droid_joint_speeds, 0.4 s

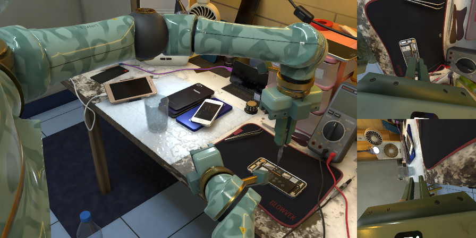R joints 49 -12 -62 71 -131 40 32, 452 298 58, 12 93 -34, 18 -36 -92, 13. L joints 95 34 -84 68 118 -108 155, 632 261 92, 0 0 -100, 100 -4 0, 8. Torso joints 222. Camera 215 -235 568, 28 77 -57, 94 -34 0

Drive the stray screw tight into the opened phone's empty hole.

[0.00, 0.00, 0.00, 0.00, 0.00, 0.00, 0.00, 0.88, -0.03, -0.01, 0.01, -0.02, -0.02, 0.01, -0.10, 1.00, 0.000]
